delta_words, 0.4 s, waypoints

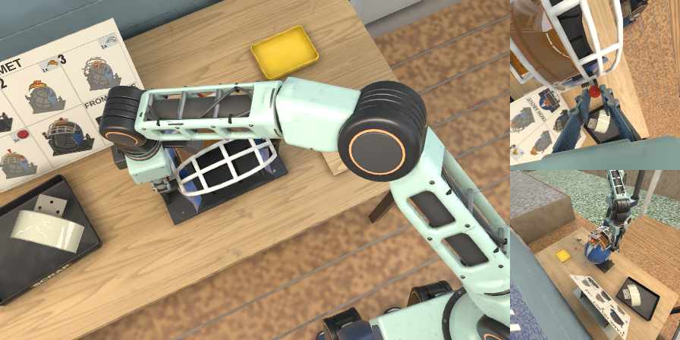R -182 973 304, -1 100 0, 29 0 -96, 25. Base. Camera 1976, 0 95 31, 100 0 0

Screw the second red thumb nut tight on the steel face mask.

R right 1 cw 42 open 15 B500500500
